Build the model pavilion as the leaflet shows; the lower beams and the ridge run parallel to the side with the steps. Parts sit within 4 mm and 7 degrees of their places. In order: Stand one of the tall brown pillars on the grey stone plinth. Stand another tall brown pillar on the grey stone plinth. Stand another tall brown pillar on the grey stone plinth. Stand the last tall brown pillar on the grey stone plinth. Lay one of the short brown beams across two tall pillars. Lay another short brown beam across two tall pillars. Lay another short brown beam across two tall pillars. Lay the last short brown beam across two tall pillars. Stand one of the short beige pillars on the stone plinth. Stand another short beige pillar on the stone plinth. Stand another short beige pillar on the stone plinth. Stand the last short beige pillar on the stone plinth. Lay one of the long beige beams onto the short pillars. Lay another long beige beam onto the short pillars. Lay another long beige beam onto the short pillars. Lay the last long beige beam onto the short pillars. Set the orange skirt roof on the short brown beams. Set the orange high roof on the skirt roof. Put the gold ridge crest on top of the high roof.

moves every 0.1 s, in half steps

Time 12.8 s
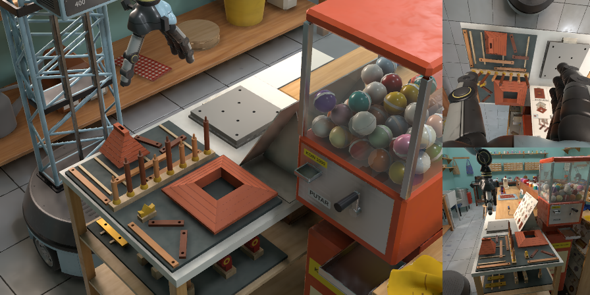C537 R461727635501600499575500567152t500408676i530590678m500590678r470590678e404584704

hold
Ri500503499r500503499
Ri500513494r500513494
Ri500520490r500520490
Ri500527483r500527483
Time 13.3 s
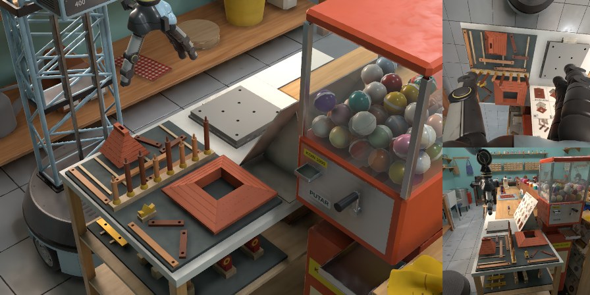C537 R461727635501600499575500567152t500408676i530606671m500590678r470606671e404584704

Ri500521485r500521485
Ri500514489r500514489
Ri500507494r500507494
hold
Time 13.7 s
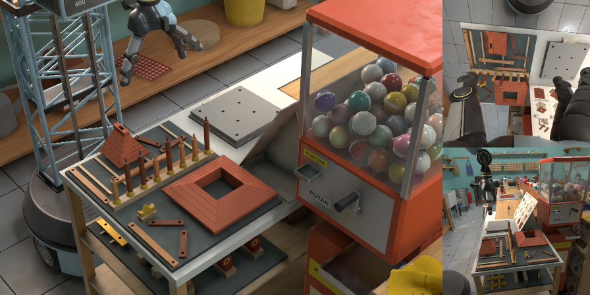C537 R461727635501600499575500567152t500407676i530623658m500590678r470623658e404584704

hold
R502502500t500504500m500497500
R506506497t500507500m500493500
R511510495500498500500t500510500m500490500
R515512494500494500500t500510499m500490499
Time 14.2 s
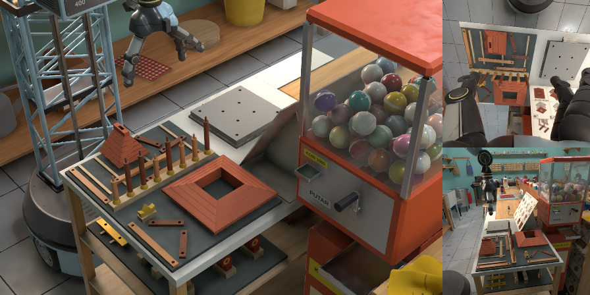C537 R463728635501600500574500567145t500414676i530624657m500583679r470624657e405585703

R517514492500490500500t500509499m500490499
R521518492500484500500t500508500m500490500
R523520489502480498500t500507500m500490500
R523520489502476498500t500506500m500489500
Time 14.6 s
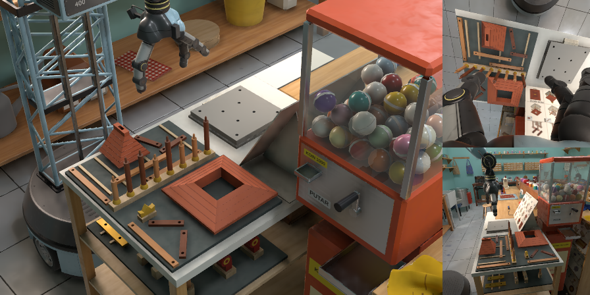C537 R467732633501600500566499575122t500425676i530625657m500570678r470625657e407588698

R521520490502474498500t500507500m500489500
R523520491500474498500t500507500m500489500
R523520491500474500500t500508499m500489500
R521518492502474500500t500509500m500489500
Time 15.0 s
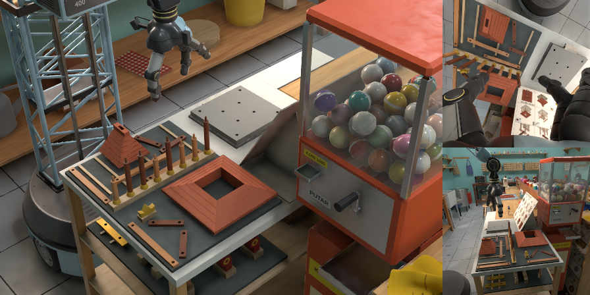C537 R472736631501600501551498586100t500433676i530625657m500556678r470625657e408592692

R523518489502474500500t500509500m500489500
R521520490502474498500t500509500m500488500
R523520491500474498500t500509500m500488500
R523520491500474500500t500509500m500488500
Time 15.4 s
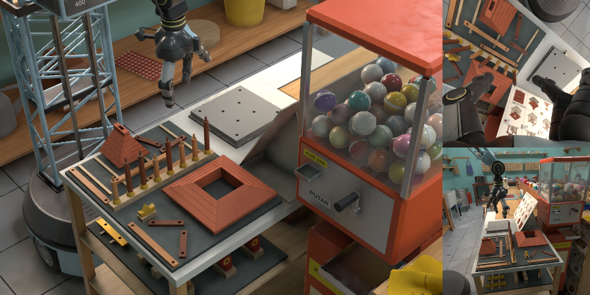C537 R477740629501600503533497594076t500442676i530625657m500542678r470625657e409597686

R523520491502474500500t500509500m500489500
R523520489502476500500t500510500m500489500
R521520490502474500500t500511500m500489500
R523518491500474498500t500511500m500495500
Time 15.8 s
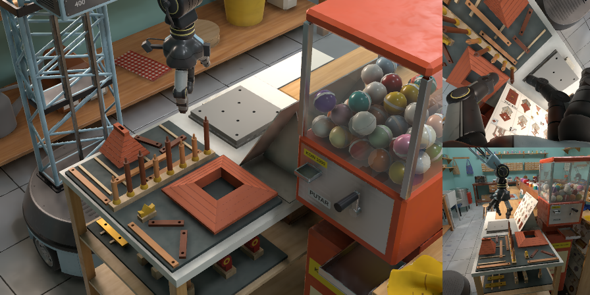C537 R481745627500600505514495599052t500453676i530625657m500529678r470625657e411603679

R523520491500474498500t500512500m500496500
R523520491502474500500t500512500
R523520491502476500500t500512500
R523518491500478500500t500503499m500495499
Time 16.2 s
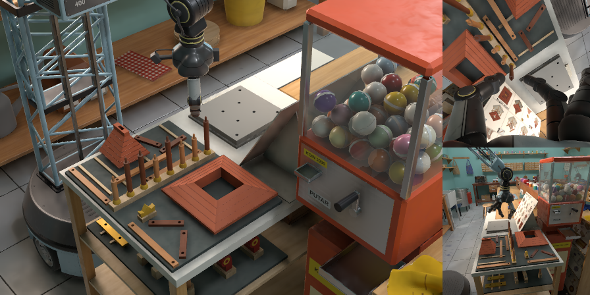C537 R486749625500600506495494600035t500467676i530625657m500525678r470625657e412608674

R519516492500482500500t500508497i500495504m500485495r500495504
R517516492500486500500t500503500i500501500m500501500r500501500
R515514494500492500500t500502500i500501500m500501500r500501500
R514510496500496500500t500507499i500497503m500494498r500497503
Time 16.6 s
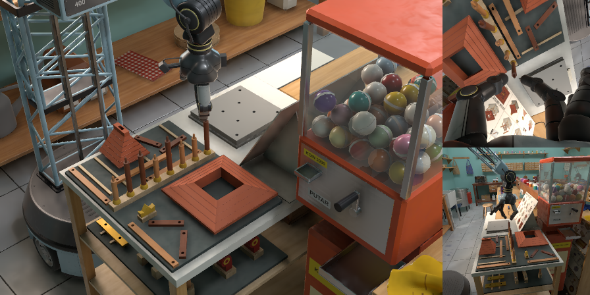C537 R490752623499600506484494599026t500471675i530625657m500520677r470625657e415613671

R510508497500498500500t500500501i500500499m500504501r500500499
R508508495t500501500i500501499m500503501r500501499
Rt500499501m500508503
hold
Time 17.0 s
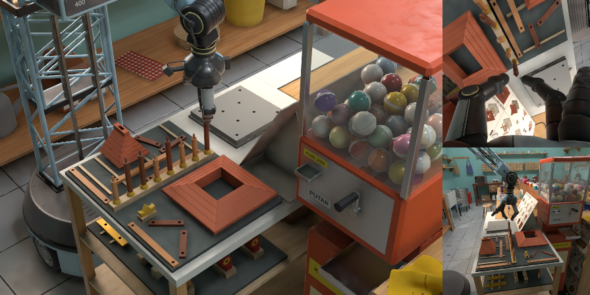C537 R492754623499600506483494598025t500473675i530621660m500522677r470621660e416614669

R500500500i500504496r500504496
Rm500501500
hold
Ri500504496r500504496
